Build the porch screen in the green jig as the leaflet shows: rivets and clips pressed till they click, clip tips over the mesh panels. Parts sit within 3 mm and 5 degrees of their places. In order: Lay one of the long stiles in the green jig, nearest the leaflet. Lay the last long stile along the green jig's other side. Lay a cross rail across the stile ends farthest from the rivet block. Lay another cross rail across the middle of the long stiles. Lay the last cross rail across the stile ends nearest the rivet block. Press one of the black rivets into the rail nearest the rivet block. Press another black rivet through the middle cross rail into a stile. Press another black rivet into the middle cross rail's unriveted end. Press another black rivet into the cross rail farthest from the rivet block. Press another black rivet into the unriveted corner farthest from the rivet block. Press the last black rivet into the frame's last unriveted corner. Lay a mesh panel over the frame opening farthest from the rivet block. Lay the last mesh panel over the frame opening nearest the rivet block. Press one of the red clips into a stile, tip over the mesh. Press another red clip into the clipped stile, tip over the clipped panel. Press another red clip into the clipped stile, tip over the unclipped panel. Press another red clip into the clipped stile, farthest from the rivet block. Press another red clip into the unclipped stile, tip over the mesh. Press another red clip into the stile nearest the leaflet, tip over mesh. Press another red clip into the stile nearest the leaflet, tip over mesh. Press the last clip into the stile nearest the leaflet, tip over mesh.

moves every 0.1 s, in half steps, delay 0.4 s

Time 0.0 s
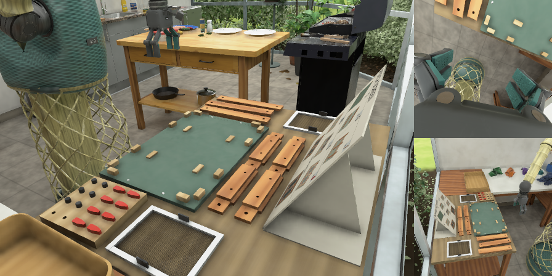C528 R455559523501600500454500411112e369418513

hold
B504500499
B515500498
B529500496
B541500495
B549500494
B555500492
B554500492
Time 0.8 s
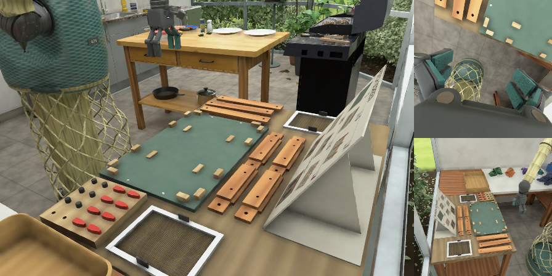C528 R458558520501600500453500411112e371418512

B549500493
B541500494
B529500496
B514500498
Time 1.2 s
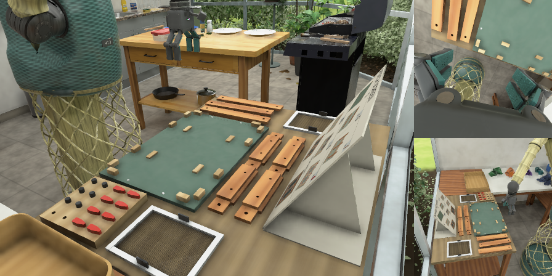C528 R477559507501600500452500412112e388418501

hold
hold
hold
hold
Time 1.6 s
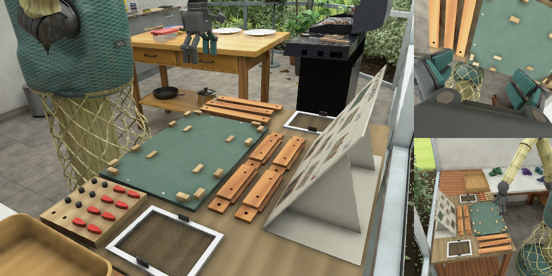C528 R489559497501600500450501413112e402418492

hold
hold
R509498488500508500500
R525500469500520500460
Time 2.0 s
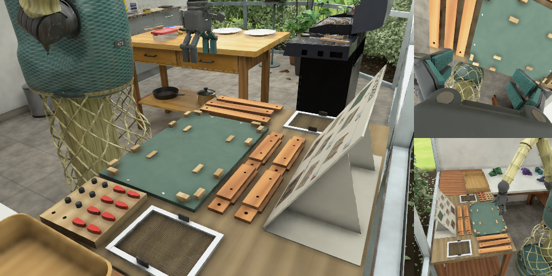C528 R489559497501600500450500413112e402418491

R545502445500536500460
R562502424500550500460
R571500412500558500460e551530496
R575502407500562500500e557536497
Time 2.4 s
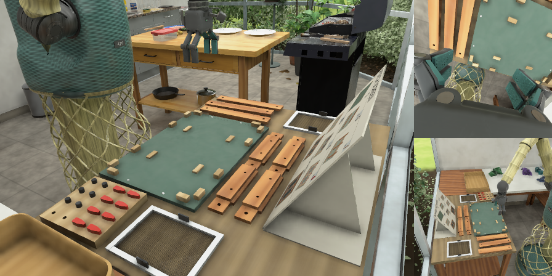C528 R491558495501600500447500416112e403418492

R577506403498562499500e562542496
R578512402497564501500e568550497
R576530405498564499500e574560493
R577548403498564499500e581574487
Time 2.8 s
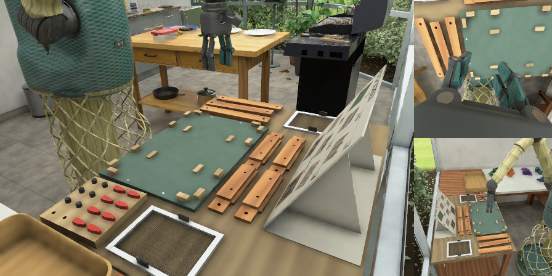C528 R504558478500600501418501442056e411423491

R578568402498562499500e586592483
R577582403498562499500e585606475
R575588407498562499500
R571588412496558499500
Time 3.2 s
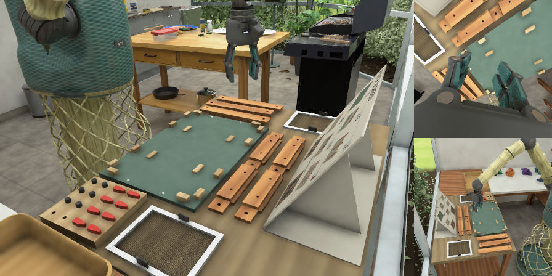C528 R521563456500600501401500488056e426435489

R556590430497546497500
R538588453497532497500
R518578477499518497500
R507564494
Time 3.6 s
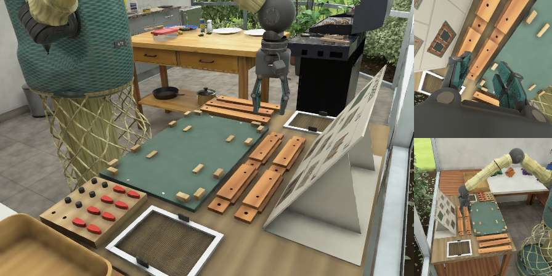C528 R538580435499600501406498535056e445458483

R500546500
R499528502
R499510502
R499502502
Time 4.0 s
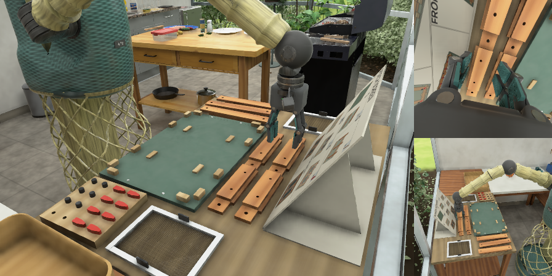C528 R545598426499600501415499553056e455480479

hold
hold
R501508498
R501520498
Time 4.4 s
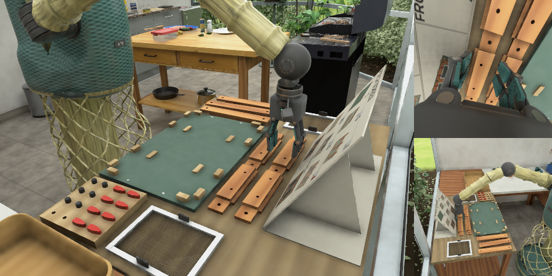C528 R545603426500600501415500553056e457484478

R501536498
R501544498
R500538500
R500526500498500499500
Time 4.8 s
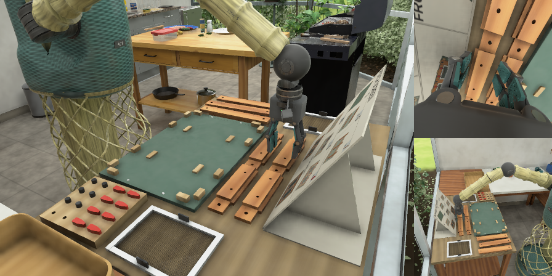C528 R545605425500600500415500553056e457484478

hold
R499502502
hold
R500500500500500500474
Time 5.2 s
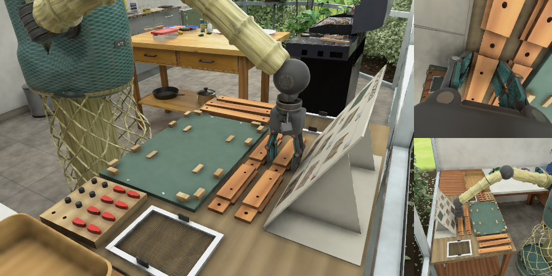C528 R545613425500600500415500553056e458490477

R500498500
hold
hold
hold
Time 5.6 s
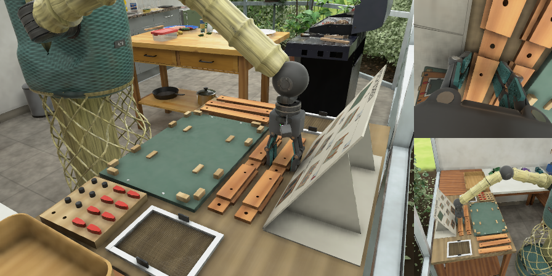C528 R545614425500600500415500553056e459491477

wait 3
R500498500
hold
hold
R500474500
R499450502
R485432511e481442505
R463438522
R441458535
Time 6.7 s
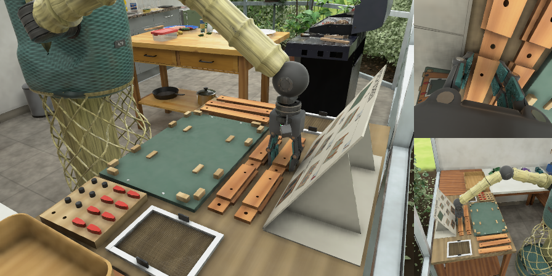C528 R545614425500600500415500553047e459491477

R421484548
R410496555501494503500
R402498558501488503500
R395498560499474502500
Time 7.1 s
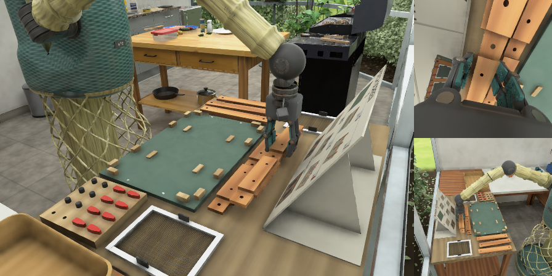C528 R541602427501600499415501553047e455479479

R390498562499460502500e447430498
R390498562501446503500
R394498555501434503500
R416500538501430503500
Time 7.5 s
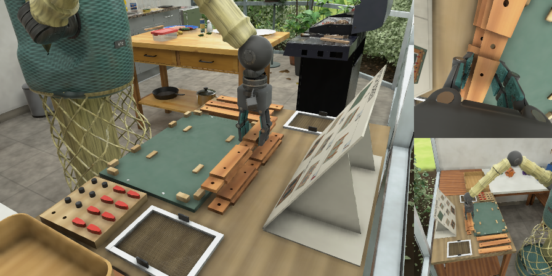C528 R523600439501600500413501549047e447461483

R438500521501428503500
R457500505501428503500
R470498495501430503500e457500444
R472498489502428501500e455504439
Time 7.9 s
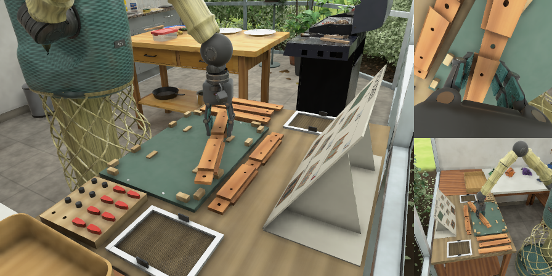C528 R499600452501600499401501512047e434446482

R475500486502428501500e456506442
R477500482500430500500e457510444
R480498479500430500500e456512444
R484498476500430500500e456516444
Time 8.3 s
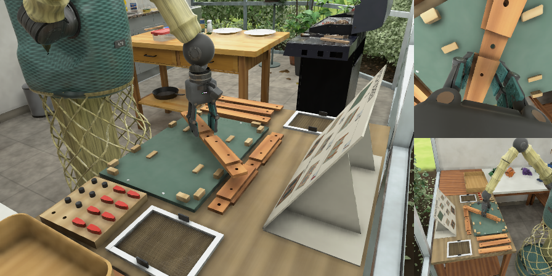C528 R489600454500600499407500464047e424443472

R488498476500430500500e456522444
R491500475500430500500e456526444
R494500472500430500500
R498498471500430500500
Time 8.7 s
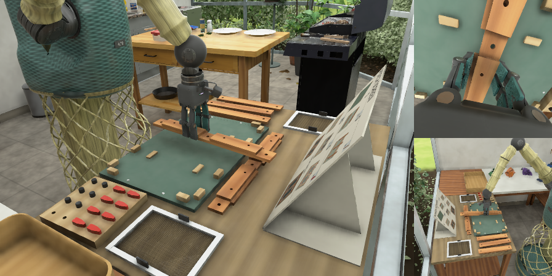C528 R483600450500600500446500416047e414445459

R507498471501430498500
R526502461501430498500
R545508451500430500500e490562449
R562512447500432500500e503570454
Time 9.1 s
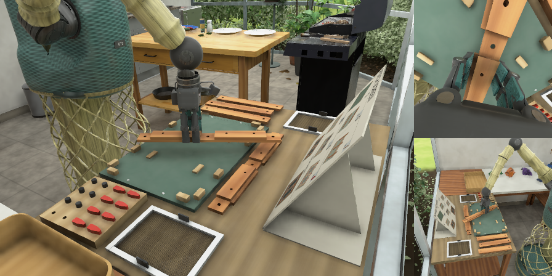C528 R481601444500600500498500400047e404451447

R569512445499434497500
R554508461499446497500
R534506479499458497500
R516508491499474497500
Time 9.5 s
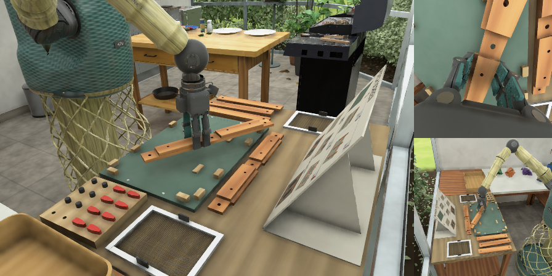C528 R485601437500600500545500411047e399462435

R505510498501488498500
hold
hold
hold
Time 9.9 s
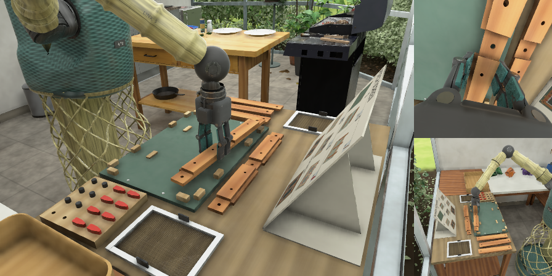C528 R497604426499600500582500443047e402474430

hold
R502498501500498500500
R500504500
R499510502
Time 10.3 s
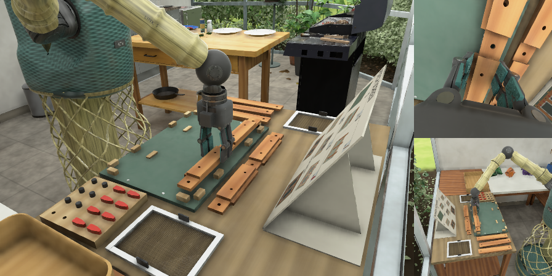C528 R498605426500600500585500447047e403475429

R500514504
R501512503
R499510502
R498508499
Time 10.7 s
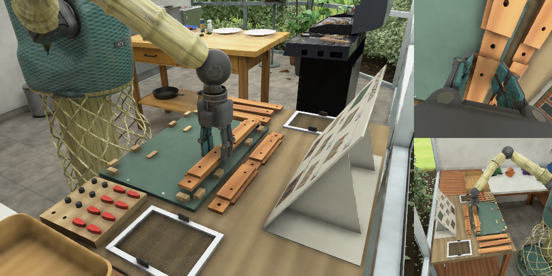C528 R498605426500600500585500448047e403476429

R498508499
R500508500
R501510503
R499510502e500512494
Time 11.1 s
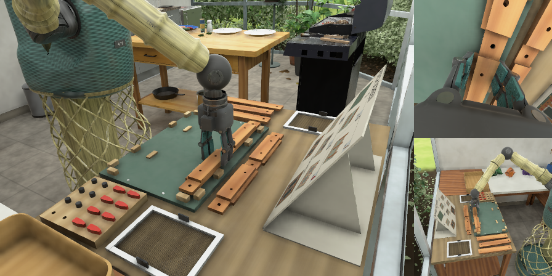C528 R498608426500600500585500448047e404477429

R499508502
hold
hold
R501502503500498500510
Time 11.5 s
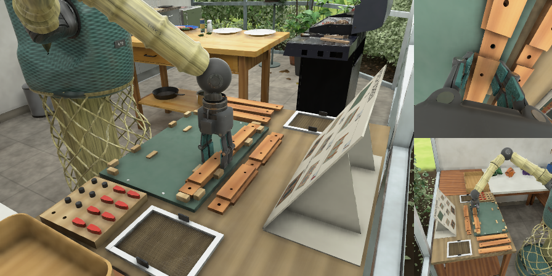C528 R498611426500600500585500448047e405478429

R500502500500500500508
hold
hold
R501488503
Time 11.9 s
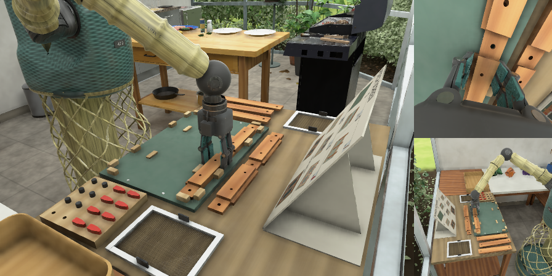C528 R498612426500600500585500448047e405479428

R501472503
R505458498
R514450493
R530458484
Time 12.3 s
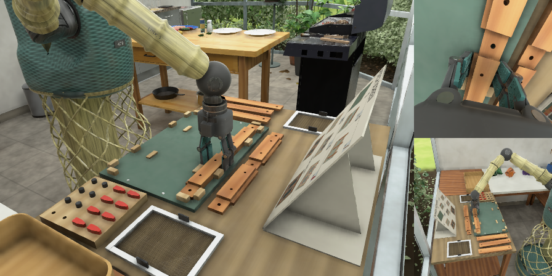C528 R498612426500600500585500448056e405479428

R550480472
R562502462e542540504
R567512460e548550504
R556514466500500500500
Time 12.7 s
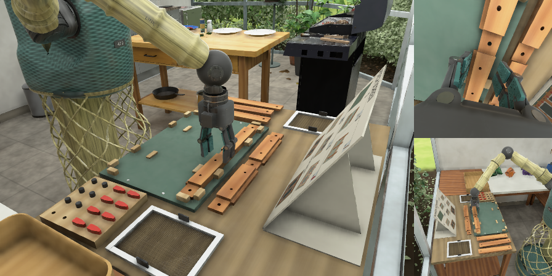C528 R500604425501600500585499448056e403476429

R539506479
R521500491
hold
R502500501
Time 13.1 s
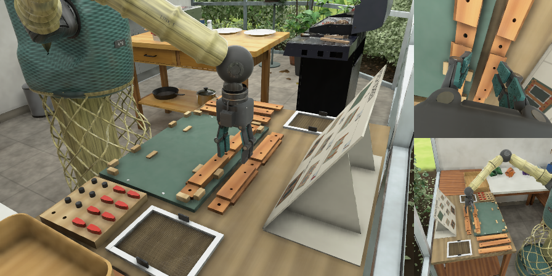C528 R512602417500600500585500448056e411482430

hold
hold
R500510500
R498522499
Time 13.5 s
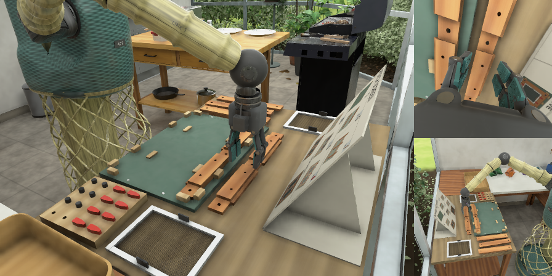C528 R518603414500600500585500448056e415486431

R498536499
R500544500
R499540502
R499526502
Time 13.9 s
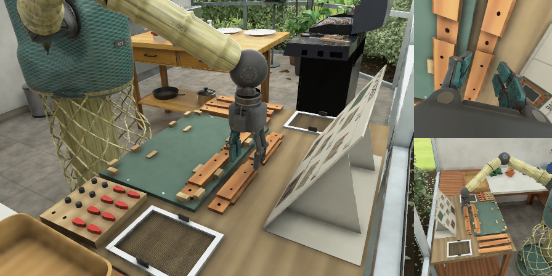C528 R518604414500600500585500448056e416487431

R499512502
hold
hold
R500498500500500500474
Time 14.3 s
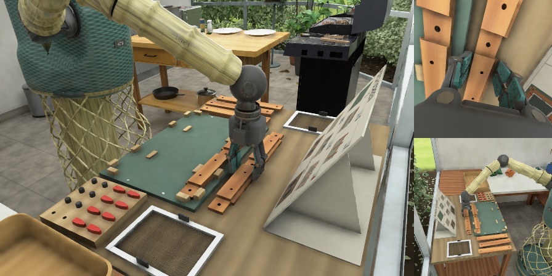C528 R518613414500600500585500448056e418491431

hold
hold
hold
hold
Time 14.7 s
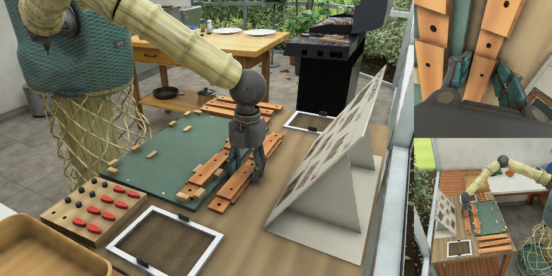C528 R518615414500600500585500448056e418492431

hold
R500476500
R497452503e484476498
R481444514e470462495
R459450527e460452493
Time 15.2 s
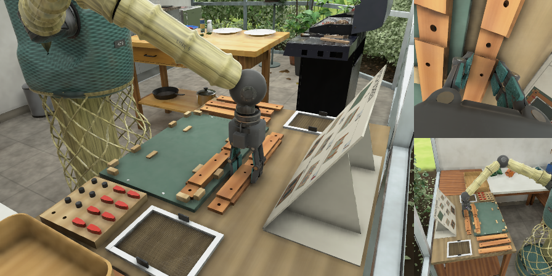C528 R518615414500600500585500448047e418492431

R432470542e445444491
R404488557e433444489
R393496565e431444490
R389496568e433446495
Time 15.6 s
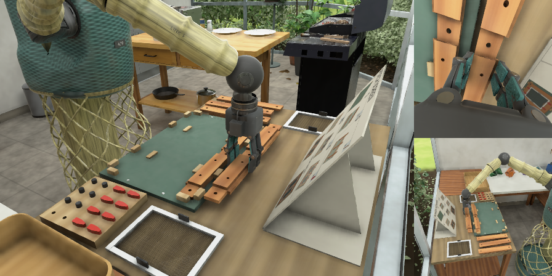C528 R516607415500600500585500448047e415487431

R389498570e434450498
R387498569e437454501
R387498567e442454505
R387500567e446458507
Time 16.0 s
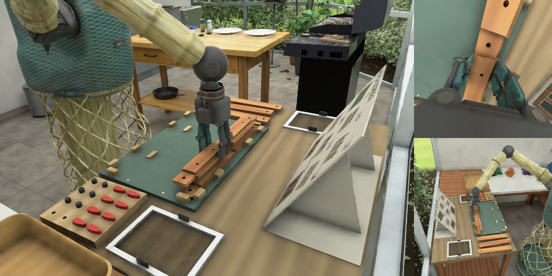C528 R494603428501600499585499448047e401474429

R392504567e457462511
R400510562e465466512
R426510546e479478509
R451508530e490488505
